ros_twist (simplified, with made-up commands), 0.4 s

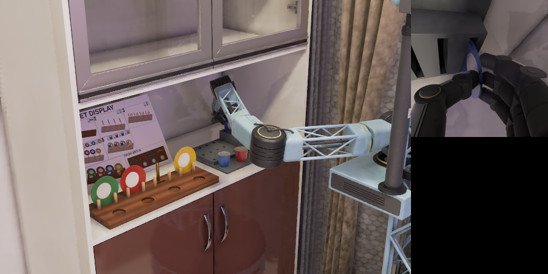R 811 146 114, 46 -53 -71, 89 31 34, 0, tips 0 -10 175, 30 7 177, 0 11 178, -30 8 177. Camera -949 1700 970, 72 -58 -37, -63 -77 -1

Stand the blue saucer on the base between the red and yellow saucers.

twist: {linear: {x: -0.002, y: 0.004, z: 0.073}, angular: {x: 0.00, y: 0.00, z: 0.00}}
gripper: {position: 0.000}
thumb: {thumb_x: 0.000, thumb_y: 0.000, thumb_z: 0.000}
index: {index_x: 0.000, index_y: 0.000, index_z: 0.000}
middle: {middle_x: 0.000, middle_y: 0.000, middle_z: 0.000}
ring: {ring_x: 0.000, ring_y: 0.000, ring_z: 0.000}
